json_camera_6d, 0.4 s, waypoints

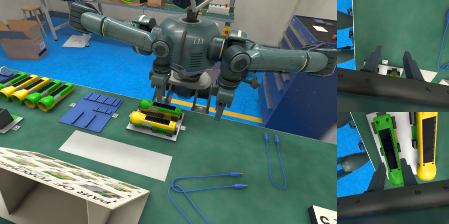R -30 -64 749, -6 74 67, -27 64 -72, 31. L 180 2 663, -7 74 67, -27 63 -73, 45. Base. Camera 571, 6 -74 -67
{"right": {"position": [-0.030, -0.064, 0.749], "rotation": [0.961, 0.223, -0.162, -0.270, 0.635, -0.724], "gripper": 0.031}, "left": {"position": [0.180, 0.002, 0.663], "rotation": [0.961, 0.229, -0.157, -0.269, 0.634, -0.725], "gripper": 0.045}, "base": [0.000, 0.000, 0.000]}

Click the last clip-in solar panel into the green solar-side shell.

{"right": {"position": [-0.136, -0.088, 0.740], "rotation": [0.960, 0.230, -0.158, -0.270, 0.632, -0.726], "gripper": 0.040}, "left": {"position": [0.179, 0.002, 0.664], "rotation": [0.961, 0.228, -0.157, -0.269, 0.636, -0.724], "gripper": 0.045}, "base": [0.000, 0.000, 0.000]}
